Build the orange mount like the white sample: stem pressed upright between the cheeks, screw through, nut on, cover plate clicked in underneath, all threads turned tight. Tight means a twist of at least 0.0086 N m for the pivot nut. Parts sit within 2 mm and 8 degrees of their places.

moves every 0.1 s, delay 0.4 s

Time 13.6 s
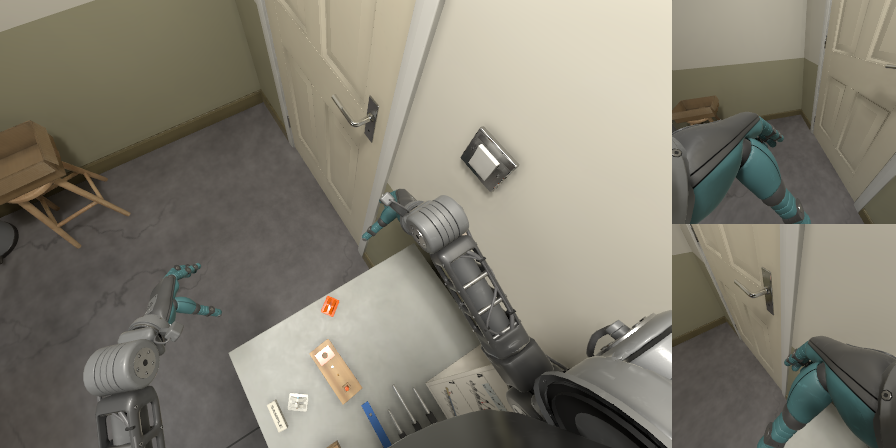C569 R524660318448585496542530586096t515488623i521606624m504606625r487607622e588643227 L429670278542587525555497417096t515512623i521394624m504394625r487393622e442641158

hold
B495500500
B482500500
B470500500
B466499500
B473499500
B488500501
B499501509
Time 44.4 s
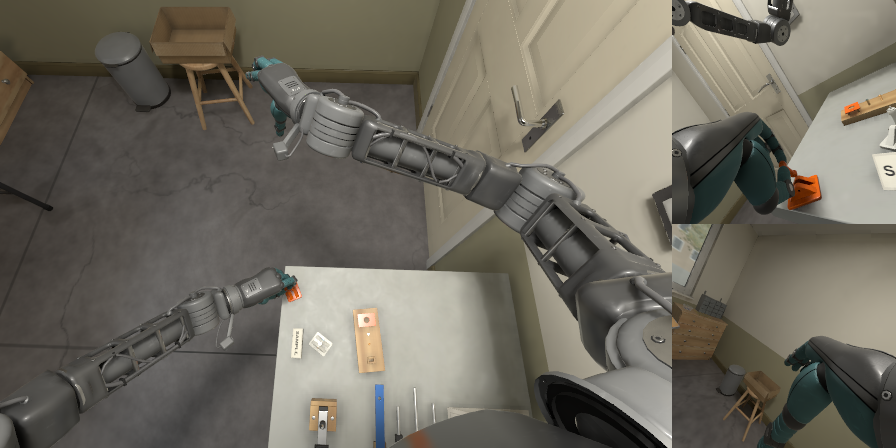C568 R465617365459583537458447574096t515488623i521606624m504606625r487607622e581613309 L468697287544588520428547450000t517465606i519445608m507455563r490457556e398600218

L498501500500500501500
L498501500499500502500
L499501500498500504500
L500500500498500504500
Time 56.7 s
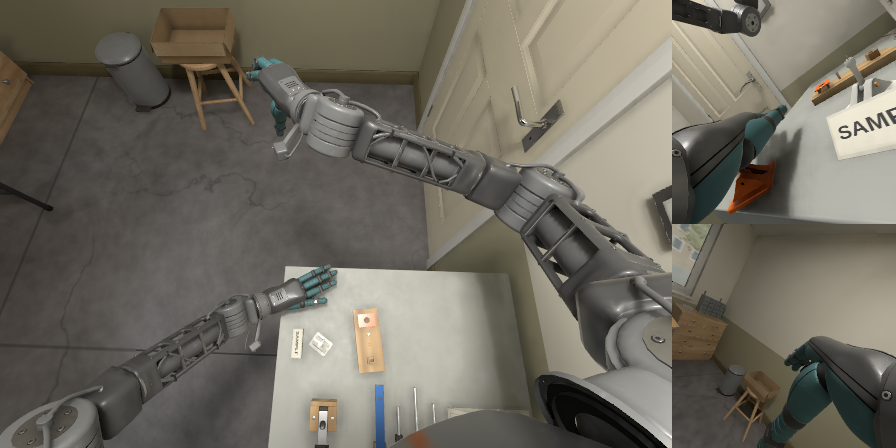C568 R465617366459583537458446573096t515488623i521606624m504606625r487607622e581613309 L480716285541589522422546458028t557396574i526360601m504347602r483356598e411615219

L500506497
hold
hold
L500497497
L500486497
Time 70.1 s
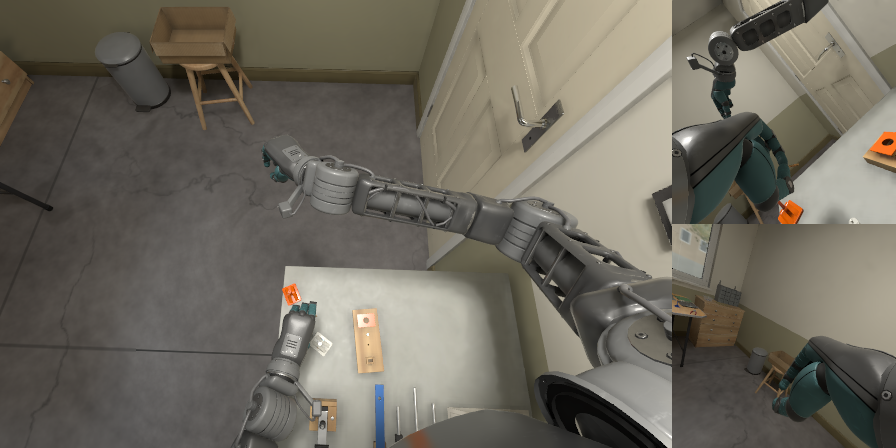C568 R464645342458589518456463581005t515532624i515561625m506544574r490540566e584623299 L482685270508585551479552417000t518462606i520449608m506455566r490459559e440633145

R503528461491500501500 L479502509497493484500
R503527459491500501500 L479502508497493484500
R504526458490500501500 L479502508497492484500
R505524457490500501500e507508481 L480502508497492484500
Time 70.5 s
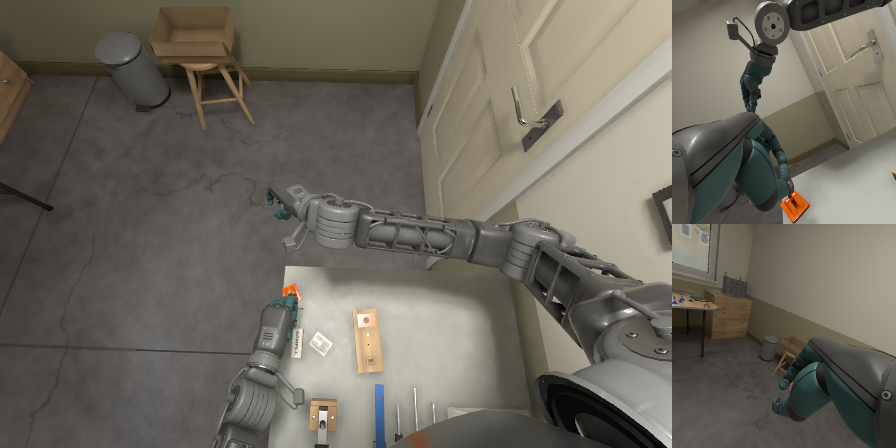C568 R464660326457590506455473585006t515532624i516561625m506544574r490540566e586628292 L474686273522584549501550414000t518462606i520449608m506455566r490459559e437633146

R506522457490501500500e507507481 L480502508497492484500
R506522457490501500500e506508479 L481511508498493486500
R506523456490501501500e507508477 L485527506498495489500
R506525464492501501500e505506479 L491536504499496493500
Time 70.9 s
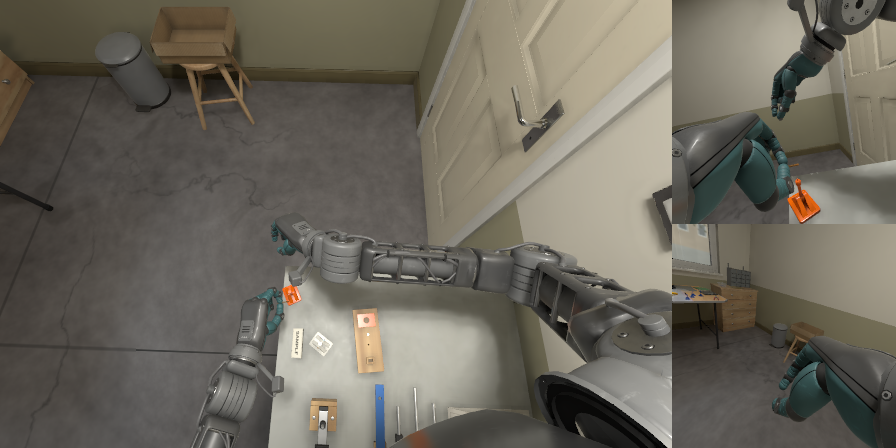C568 R467673305456589492456486589006t515532624i516561625m506544574r490540566e590634281 L464687277538578550526543413000t518462606i520449608m506455566r490459559e432632149

R504527479495501500500e502504485 L497536502499498497500
R502526491 L500530501i500504497
R500520497499500500500 L499521501m500500499r500499499
R499511500 L500512500
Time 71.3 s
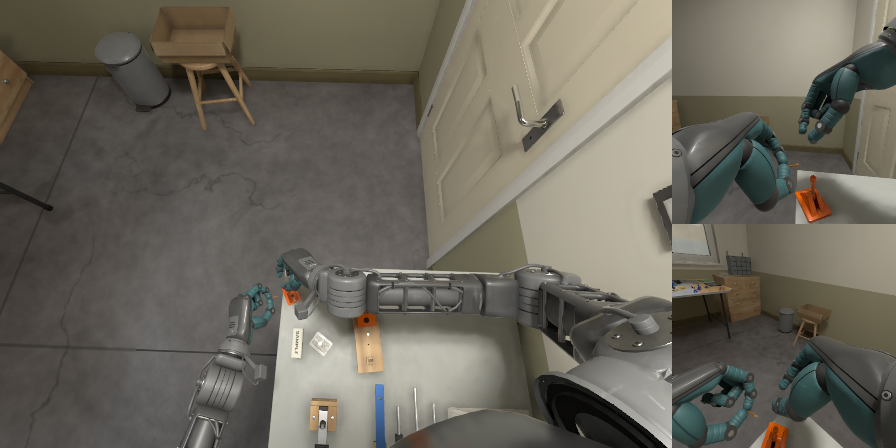C568 R469681288455587481457497590006t515532624i516561625m506544574r490540566e592637273 L458694280547572551539535415000t518462606i520449608m506455566r490459559e431633152

R500505501 Lt501496498
Li501504497m500500499r500500499
L500500500
hold
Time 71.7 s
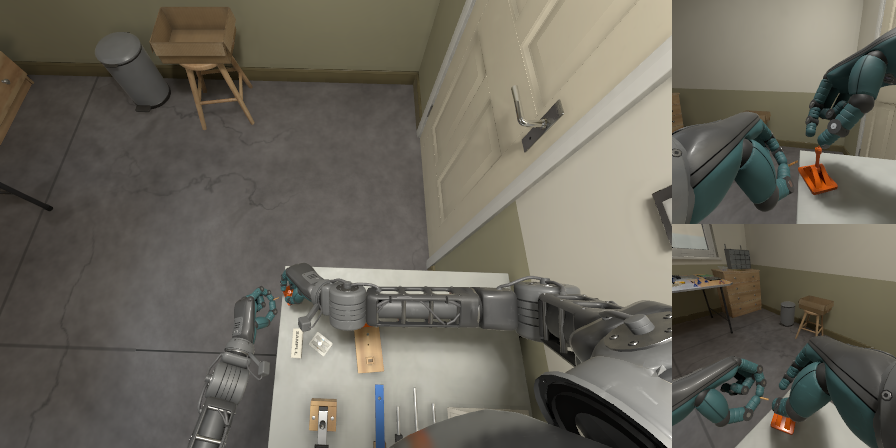C568 R470691284455587479458500591006t515532624i516561625m506544574r490540566e592638268 L458705280547572551540534415000t518462606i519449608m506455566r490458558e435637157

L500500500499499502500i501505497m500500499
R501500501 L500500500498498505500t500496498r500499499
R501500502 L501500500497497508500
R502501503 L502501499495496512500m500500499
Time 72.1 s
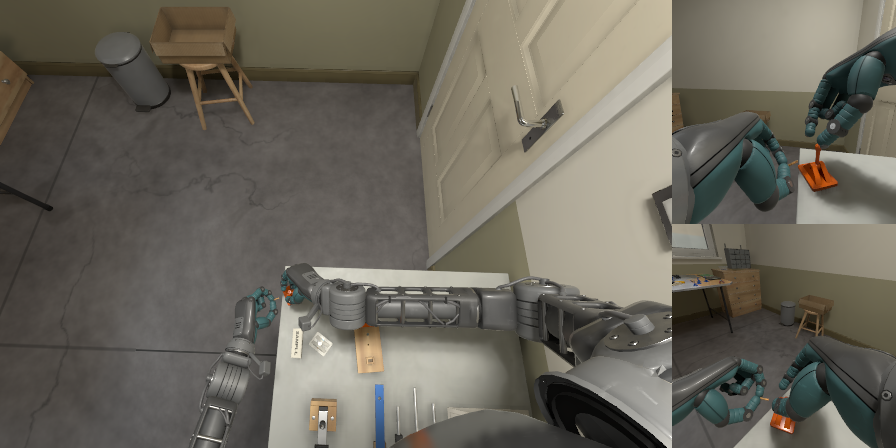C568 R470692285455587479458500591006t515532624i516561625m506544574r490540566e592638268 L458706280547572551540534415000t518462606i519449608m507455565r490458557e436637157

R502501503 L502501500494496514500
R502501503 L502501500493496515500
R501501503 L501500500494495514500t500495498r500500499
R501501502 L501500499495495512500e528503498
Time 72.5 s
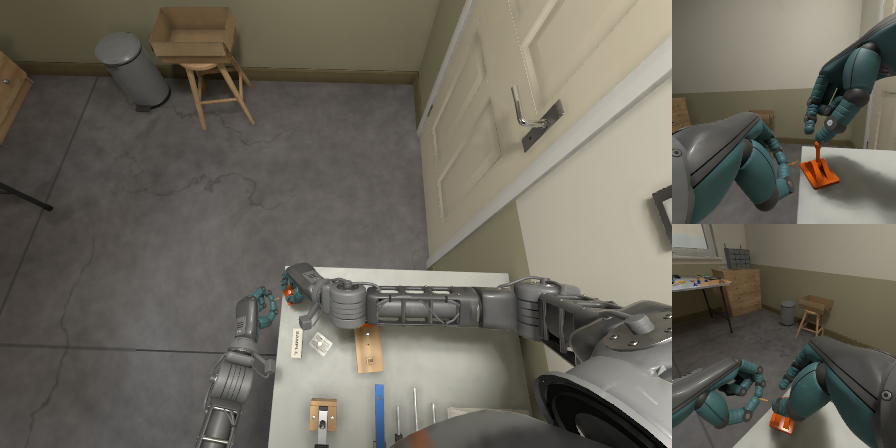C568 R470692285455587479458500591006t515532624i516561625m506544574r490540566e592638269 L458706280536579549539535415000t518462606i519449608m507455564r490457557e443638155

R502500501500501500500 L501501499496497509500
R500500501 L500500500497498506500i501506496
hold
L501500500499500501500
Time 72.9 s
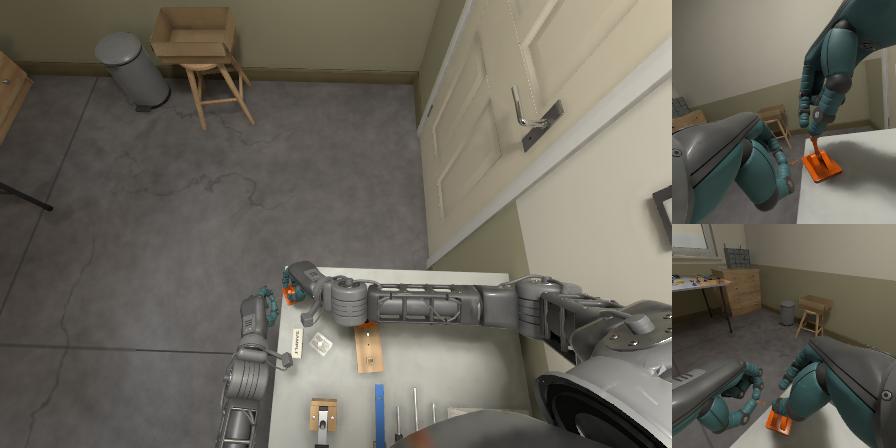C568 R471692286455587479458500591006t515532624i516561625m506544574r490540566e593638269 L458707279516589543538534414000t518461606i519449608m507455563r490457556e456640154

L500501500500500501500
hold
hold
hold
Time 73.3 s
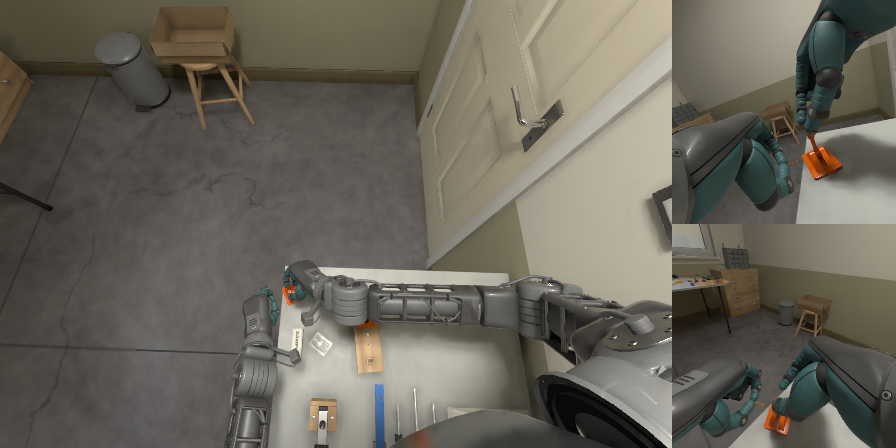C568 R471692287455587479459500591006t515532624i516561625m506544574r490540566e593638269 L458707279511591540538534414000t518461606i519449608m507455563r490457556e458640154

R500520500
R501537499
R501529498
hold
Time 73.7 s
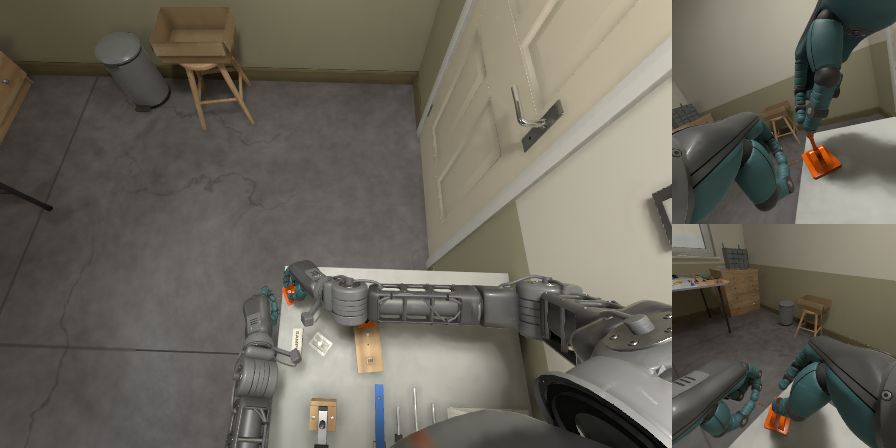C568 R471692287455587479459500591006t515532624i516561625m506544574r490540566e593638269 L458707279510591541537534414000t518461606i519449608m507455563r490457556e459640154

hold
hold
hold
R500501500
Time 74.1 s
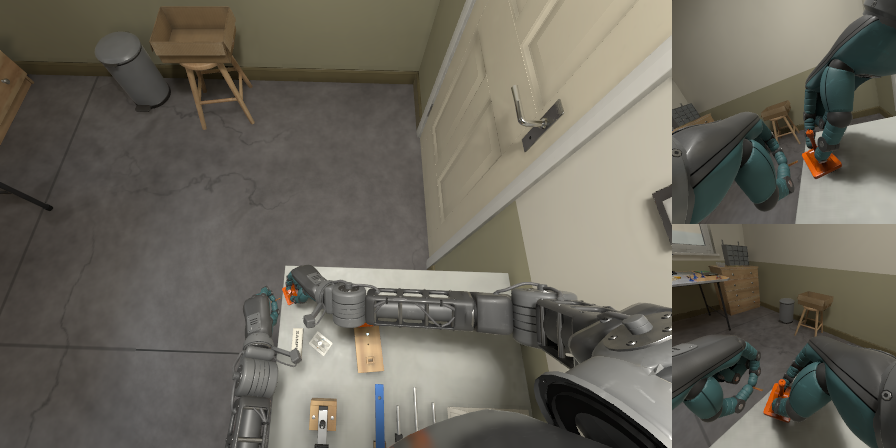C568 R471703286455587479459501591006t515532624i516561625m506544574r490540566e591639266 L458707279510591540537534414000t518461606i519449608m507455563r490457556e459640154

R500502500
hold
R500501500
R500502500
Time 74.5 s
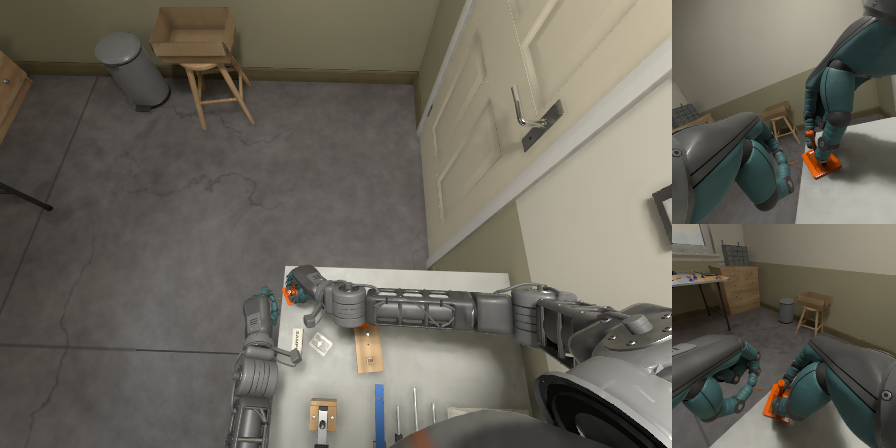C568 R471703287455587479459500591006t515532624i516561625m506544574r490540566e591639266 L458707279510591541537534414000t518461606i519449608m507455563r490457556e459640154

R500502500
R501502500
hold
R500502500
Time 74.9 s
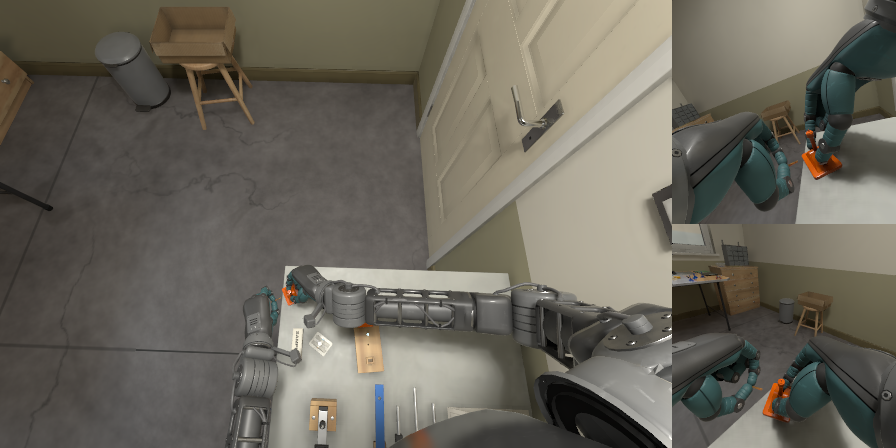C568 R471703287455587479459500591006t515532624i516561625m506544574r490540566e591640265 L458707279510591541537534414000t518461606i519449608m507455563r490457556e459640154

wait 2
Ri499501500 L502500500
L503500501
L505500502
L506500502
L506500502500499500500
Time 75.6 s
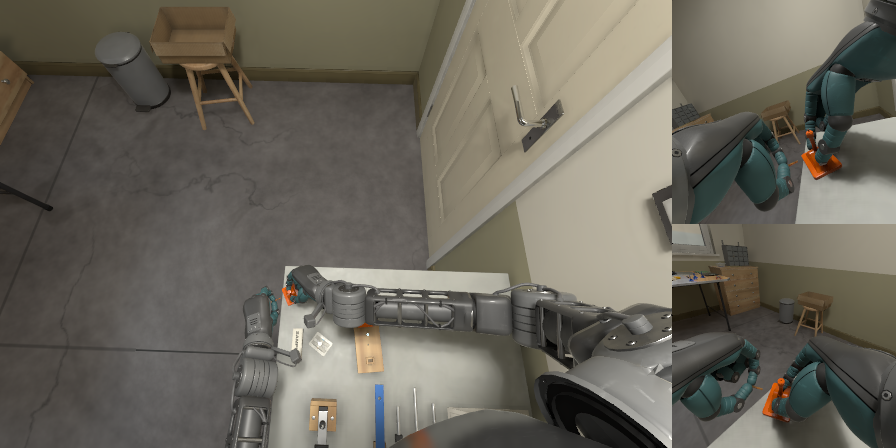C568 R471703287455587479459500591006t515532624i516561625m506544574r490540566e591640265 L458707279510591541537534414000t518461606i519449608m507455563r490457556e459640154

L505500502
Rt499501500 L504500502
L502500501
Ri500501501
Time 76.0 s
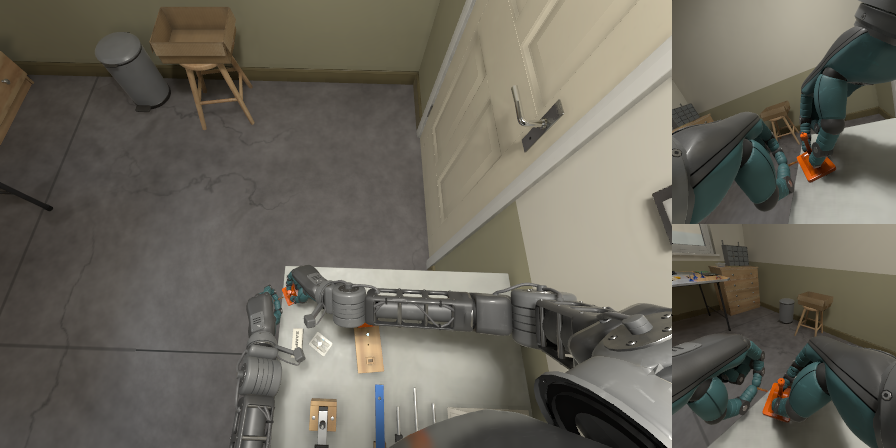C568 R471703287455587479459500591006t515532624i515561625m506544574r490540566e591640265 L460707280510591541537534414000t518461606i519449608m507455563r490457556e461641155

L501500500
hold
Ri499501500
Rt498500500
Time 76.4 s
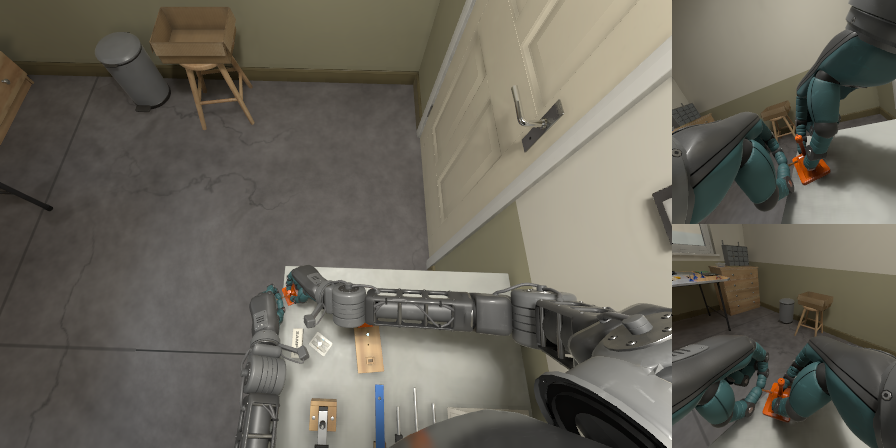C568 R471703287455587479459500591006t515532624i515562625m506544574r490540566e591640265 L461707281510591541538534414000t518461606i519449608m507455563r490457556e463641155

hold
L500500501
Ri500500499
L501500501
L502500500
L502500500
Rt500502500 L502500501
Rt501506499i501495499m500500499r500500499 L502500501
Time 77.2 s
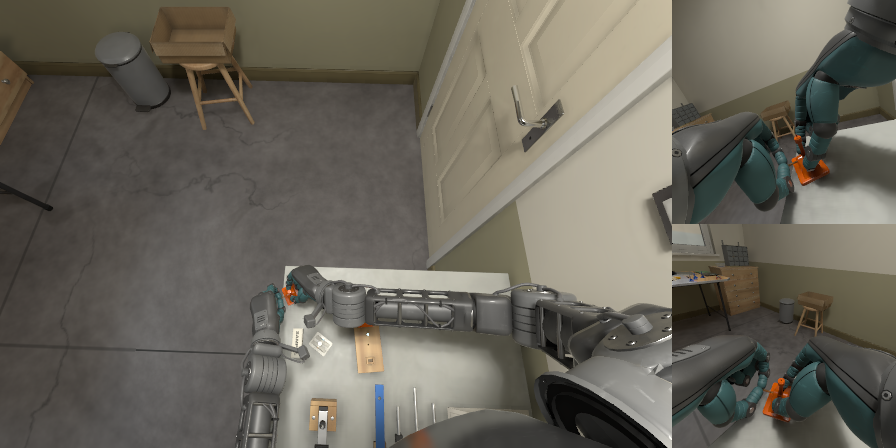C568 R471703287454587479459500591006t515532624i515562626m506544574r490540566e591640265 L462707281510591541538534414000t518461606i519449608m507455563r490457556e464641156

Rt501507498i501494498m500500497r500500497 L502500501
hold
Rm500500497r500500497
Rm500500497r500500497
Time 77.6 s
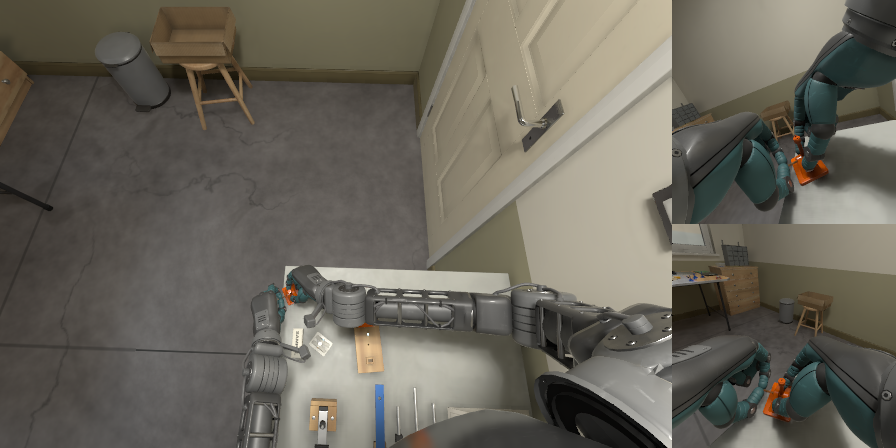C568 R471703287455587479459500591006t515532624i515563625m506544574r490540566e591640265 L462707281510591541538534414000t518461606i519449608m507455563r490457556e464641156

Rm500500497r500501498
L500500500
L499500499
hold
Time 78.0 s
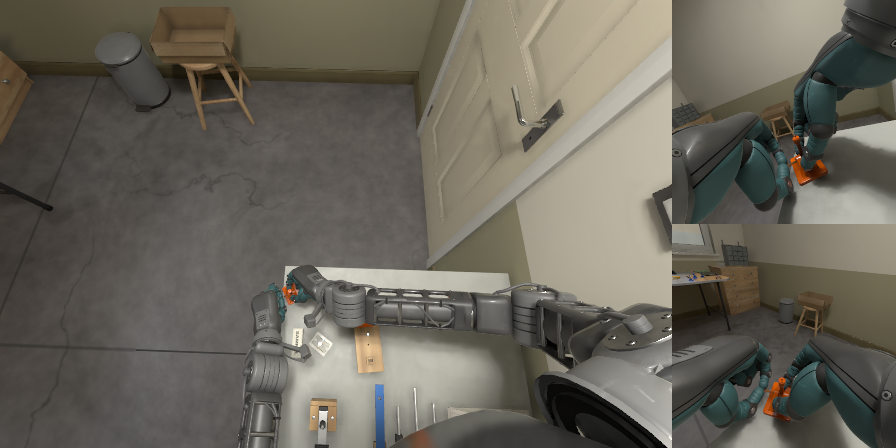C568 R471703287455587479459500591004t515533624i516561624m506544571r490541562e591640265 L462707281510591541538534414000t517461606i519449608m507455563r490457556e464641156

L499501499
L499501500
hold
R500502499m500500501
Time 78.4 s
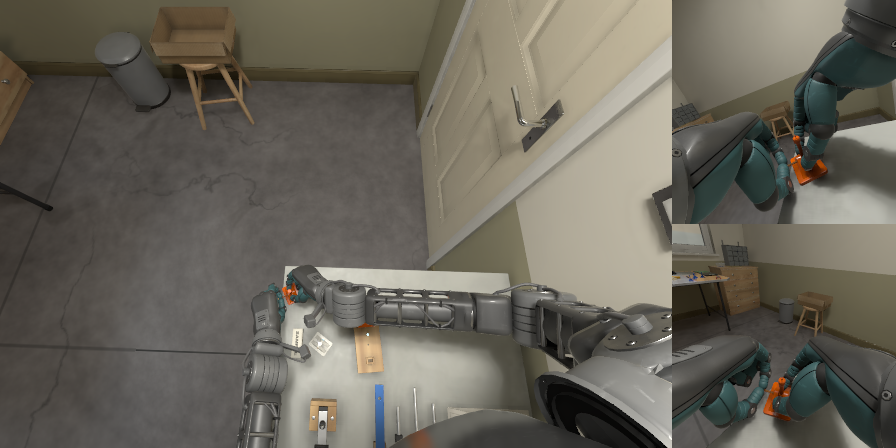C568 R471703287455587479459500591004t515534624i516561624m506544568r490541561e591640265 L462707281510591541538534414000t517461606i519449608m507455563r490457556e464641156

hold
R500502499500500500500
hold
L499499501
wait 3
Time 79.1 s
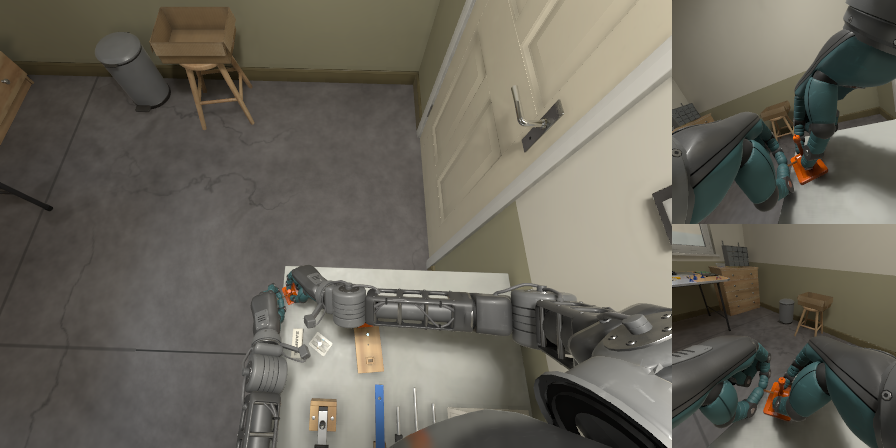C568 R471703287454587479459500591004t515534624i516561624m506544569r490541561e591640265 L462707281510591541538534414000t517461606i519449608m507455563r490457556e464641156

L501501499
hold
hold
L500500500
hold
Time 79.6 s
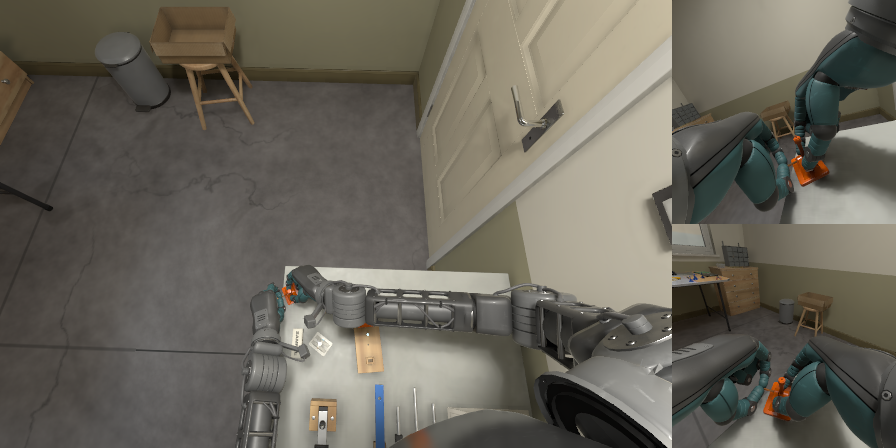C568 R471703287454587479459500591004t515534624i516562624m506544569r490541561e591640265 L462707281510591541538534414000t517461606i519449608m507455563r490457556e464641156

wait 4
L501500500
L501500501
hold
hold
L502500500
hold
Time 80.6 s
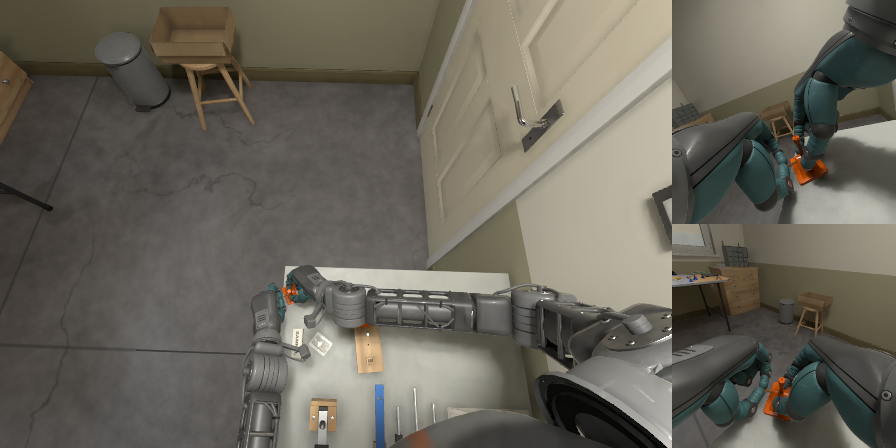C568 R471703287454587479459500591004t515534624i516562624m506544569r490541561e591640265 L462707281510591541538534414000t517461606i519449608m507455563r490457556e464641156

hold
L499500500
hold
hold
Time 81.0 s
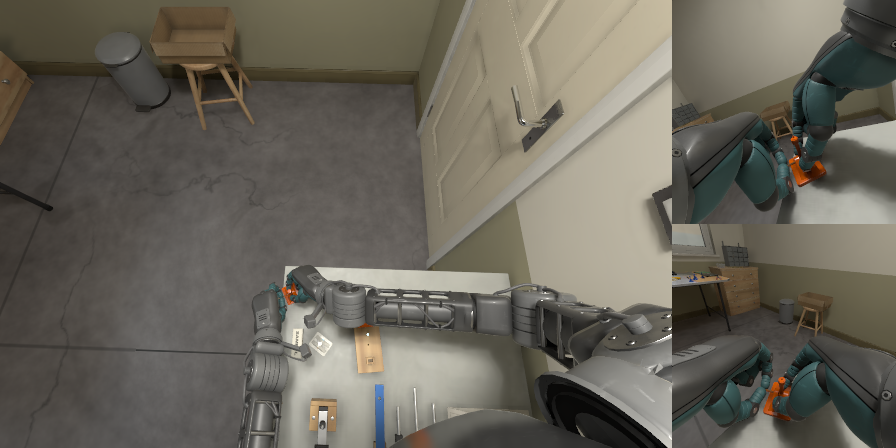C568 R471703287454587479459500591004t515534624i516562624m506544569r490541561e591640265 L463707282510591541538534414000t517461606i519449608m507455563r490457556e465641156

L501500500
L502500501
L503500501
hold
L502500501
L502500501
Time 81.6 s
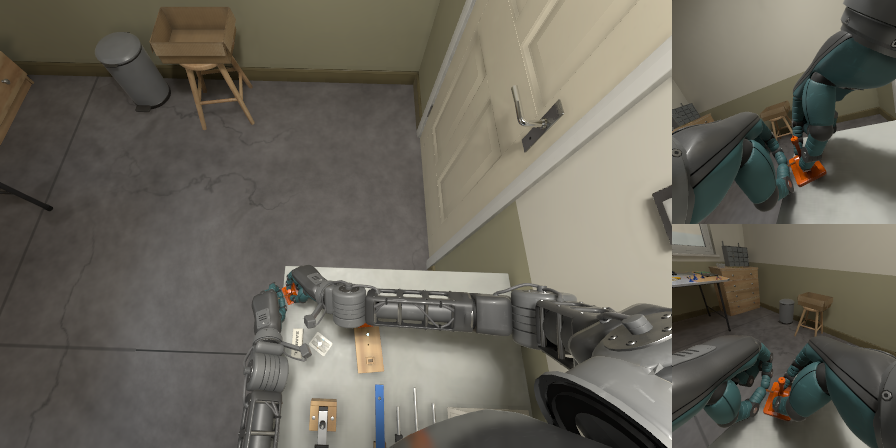C568 R471703287454587479459500591004t515534624i516562624m506544569r490541561e591640265 L463707282510591541538534414000t517461606i519449608m507455563r490457556e465641157

L503500501
L503500501
hold
hold
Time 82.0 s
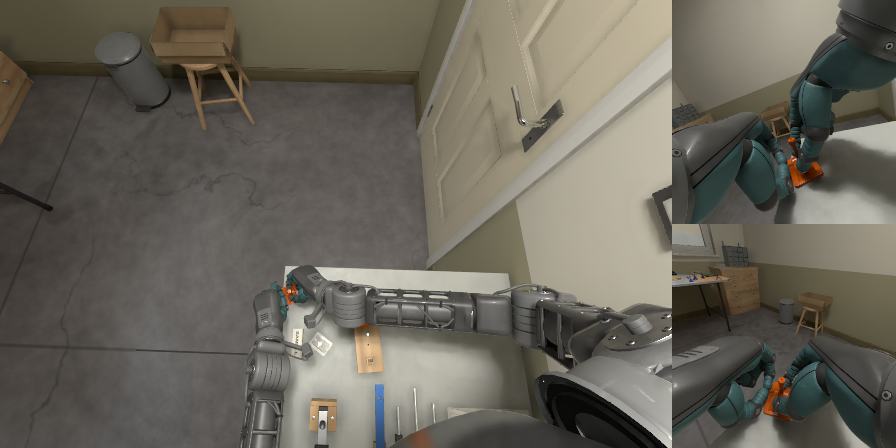C568 R471703287454587479459500591004t515534624i516562624m506544569r490541561e591640265 L464707282510591541538534414000t517461606i519449608m507455563r490457556e466641157

hold
Lt501498499i501503498
Lt500501500i500501500
Lt500502500i500498500
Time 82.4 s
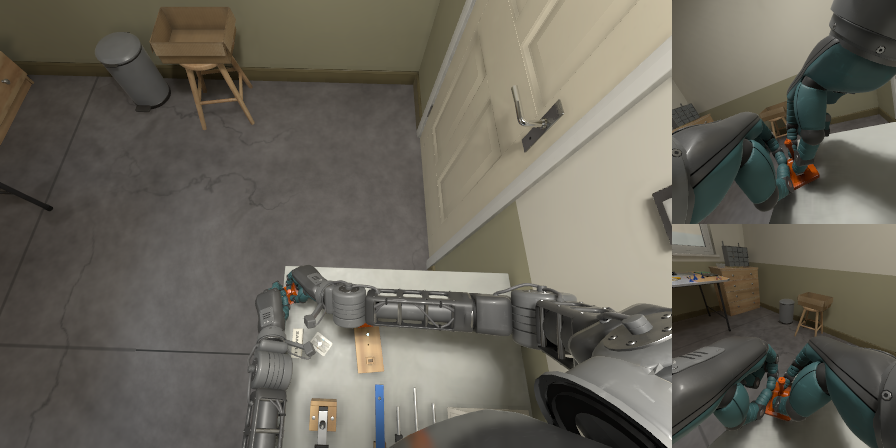C568 R471703287454587479459500591004t515534624i516562624m506544569r490541561e591640265 L465707283510591541538534414000t517461606i519449608m507455563r490457556e467641157

Lt500504500i499495500
Lt500506500i499491500m500500502r500501502
Lt500502500m500500506r500502506
Lm500502507r500503507
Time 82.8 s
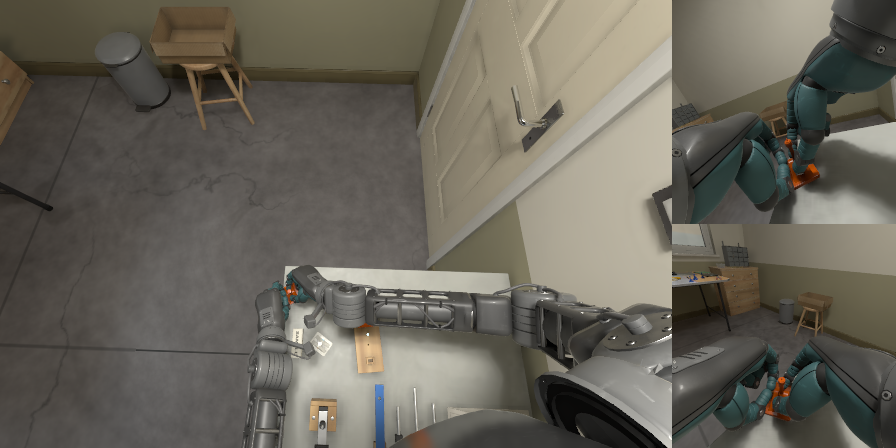C568 R471703287454587479459500591004t515534624i516562624m506544569r490541561e591640265 L465707283510591541538534414000t518462606i519449608m507455563r490457556e467641157

Li500499500m500501507r500502506
Lm500500505r500500504
Lr500500503
hold
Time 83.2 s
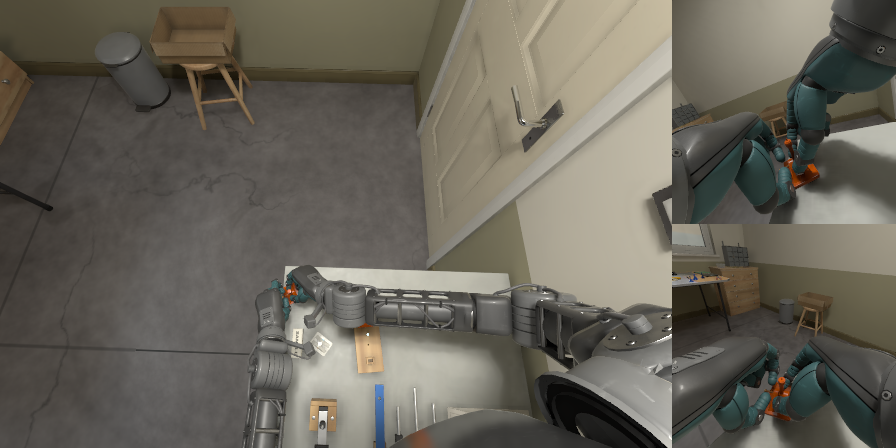C568 R471703287454587479459500591004t515534624i516562624m506544569r490541561e591640265 L465707283510591541538534414003t518466606i518441608m507456567r490459560e467641157

Lm500500501
hold
hold
L495500497
L490501495499500499500
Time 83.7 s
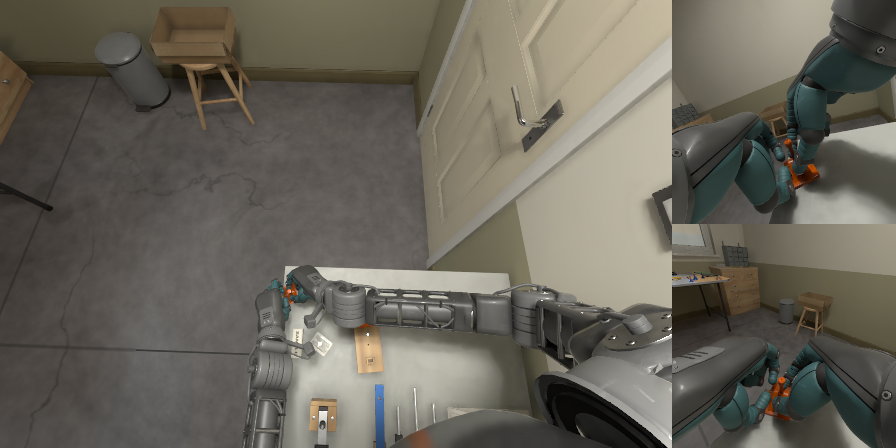C568 R471703287454587479459500591004t515534624i516562624m506544569r490541561e591640265 L465707283510591541538534414002t518466606i518440608m507457574r490460566e467641157

L488503495495499497500
L490503497491497495500
L495502498492498496500
hold
Rr500500501 L500501499
hold
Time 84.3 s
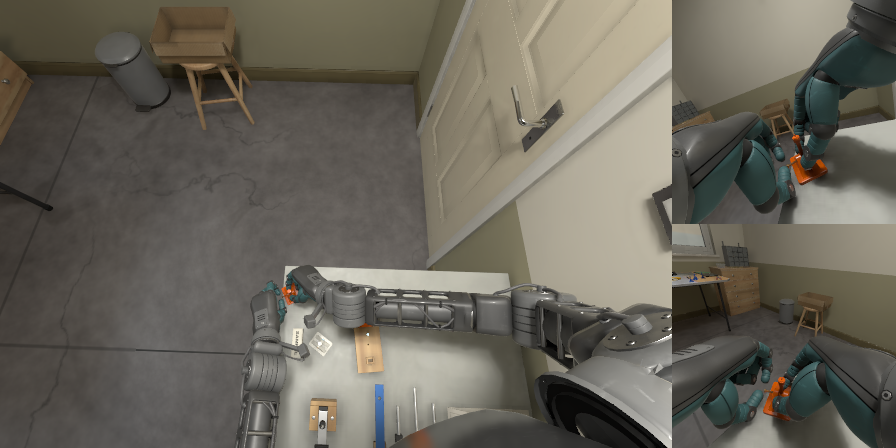C568 R471703287454586479459500591004t516534624i516562624m506544569r490541561e591640265 L461708281511592538539531413002t518466606i518440608m507457574r490460566e462641157

Lt500496500i500505500
hold
Li501505500
Lt500498500i501505500
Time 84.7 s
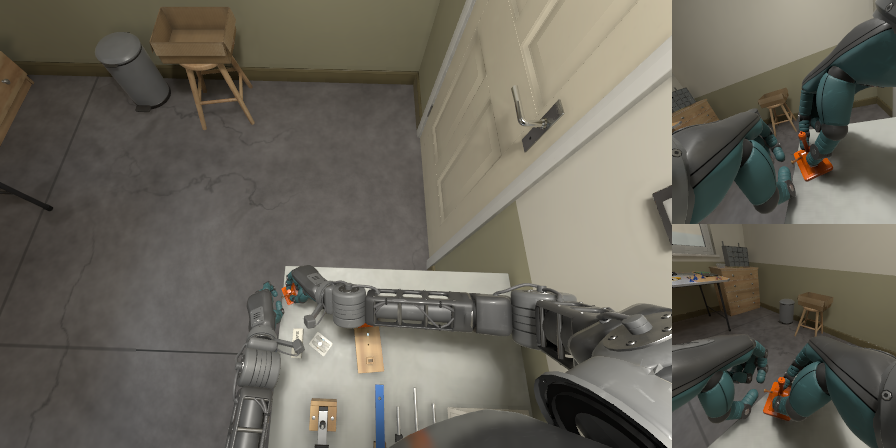C568 R471703287454586479459500591004t516534624i516561624m506544569r490541561e591640265 L460709280514594532542523412002t518466606i518440608m507457574r490460566e457641158

hold
Lt500497500
Lt500496500
Lt500498499i500501499
